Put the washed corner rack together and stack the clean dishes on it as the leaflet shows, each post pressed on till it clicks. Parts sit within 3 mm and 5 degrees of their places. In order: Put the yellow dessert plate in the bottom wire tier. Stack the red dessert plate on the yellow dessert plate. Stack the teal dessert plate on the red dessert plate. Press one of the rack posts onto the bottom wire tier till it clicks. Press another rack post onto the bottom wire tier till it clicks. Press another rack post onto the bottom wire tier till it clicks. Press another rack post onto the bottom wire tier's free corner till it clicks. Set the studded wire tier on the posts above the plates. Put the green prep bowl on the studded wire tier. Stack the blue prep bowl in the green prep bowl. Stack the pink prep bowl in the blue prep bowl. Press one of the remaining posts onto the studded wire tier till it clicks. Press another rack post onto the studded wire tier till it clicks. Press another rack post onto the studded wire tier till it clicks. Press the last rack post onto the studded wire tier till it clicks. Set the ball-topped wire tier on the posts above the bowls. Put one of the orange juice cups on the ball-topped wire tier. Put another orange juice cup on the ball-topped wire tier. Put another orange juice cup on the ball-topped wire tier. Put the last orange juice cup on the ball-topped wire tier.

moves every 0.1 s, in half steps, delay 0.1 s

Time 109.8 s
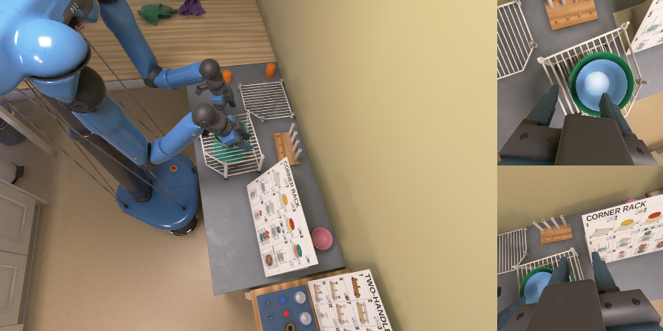C564 R516708375564576509514500401041e422720361 L496734426533594490471500404072e413718458

B499461508
B499458508
B500455509
B500451510
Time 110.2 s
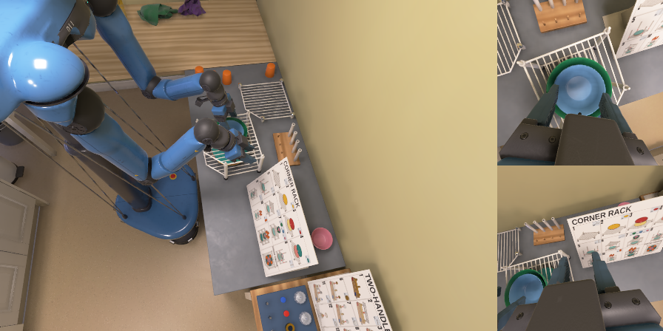C564 R519708361564577510516500401041e426720345 L498734412533594491473500404072e414718442

B499448510
B499446510
B499444511
B499443512
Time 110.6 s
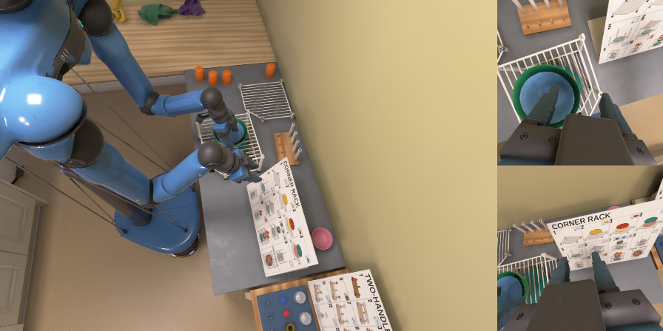C564 R523708342563576512519500402041e431720324 L501734393533594492476500403072e416718420

B499442512
B500442511
B500443511
B499444511
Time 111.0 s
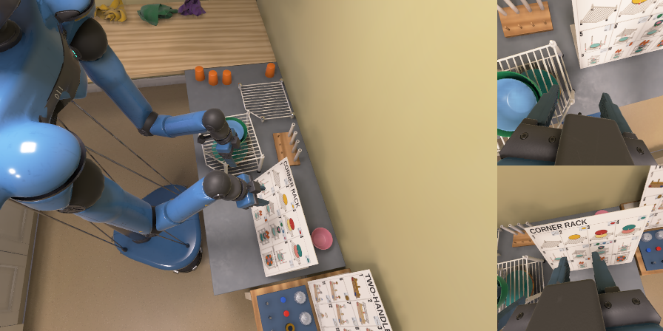C564 R529708321563576515523500403041e437720300 L504734371533594493480500402072e419718395

B499445511
B499447511
B499450510
B499452509
